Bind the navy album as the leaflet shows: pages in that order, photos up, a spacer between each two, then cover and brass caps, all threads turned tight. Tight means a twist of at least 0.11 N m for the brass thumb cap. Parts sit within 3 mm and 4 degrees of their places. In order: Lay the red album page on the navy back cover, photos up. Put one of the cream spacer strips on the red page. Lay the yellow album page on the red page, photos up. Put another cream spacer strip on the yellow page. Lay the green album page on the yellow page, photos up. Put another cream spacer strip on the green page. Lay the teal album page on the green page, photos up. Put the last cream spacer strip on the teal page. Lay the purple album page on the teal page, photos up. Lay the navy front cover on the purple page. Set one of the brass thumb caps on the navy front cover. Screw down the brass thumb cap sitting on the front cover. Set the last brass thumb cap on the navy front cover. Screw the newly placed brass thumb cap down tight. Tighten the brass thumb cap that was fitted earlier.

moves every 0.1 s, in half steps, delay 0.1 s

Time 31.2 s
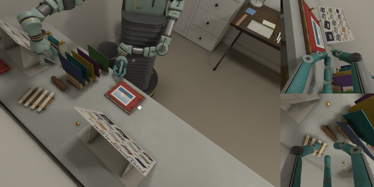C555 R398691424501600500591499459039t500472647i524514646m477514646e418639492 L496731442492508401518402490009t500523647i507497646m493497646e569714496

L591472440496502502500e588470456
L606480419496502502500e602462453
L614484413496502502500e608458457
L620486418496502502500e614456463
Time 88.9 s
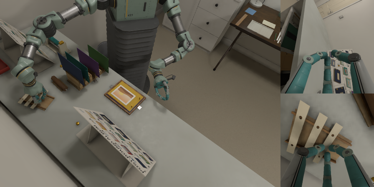C555 R383737391499600500593501464013t500484647i510507648m487508646e394662459 L568721395525508403515401496008t500521647i507497646m493497646e609699493

Rt500512495i487491491m513492493
Rt500513494i488490491m512492493
hold
hold
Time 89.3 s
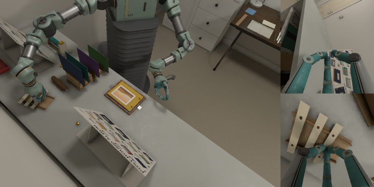C555 R383737391499600500593501464004t500486647i505509646m495501642e394662459 L568721395525508403515401496008t500521647i507497646m493497646e609699493

Rm503500499
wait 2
R502490502
R504482502
R510470502500496500500
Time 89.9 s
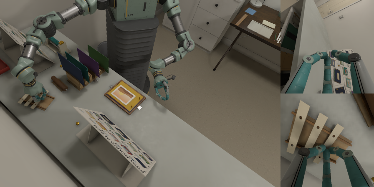C555 R383737391499600500593501464002t500486646i504510645m497499641e394662459 L568721395525508403515401496008t500521647i507497646m493497646e609699493

R518460501500490500500
R532458500500480500500
R548460496500470500500
R564466495502460502500
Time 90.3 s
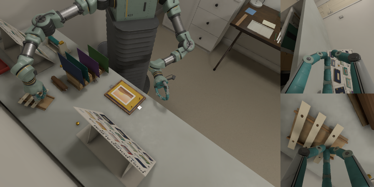C555 R385733391500600500595500468002t500486646i504510645m497499641e393660460 L568721395525508403515401496008t500521647i507497646m493497646e609699493

R574472494502454502500
R582476492502450502500
R584478494502448500500
R586478494502446500500
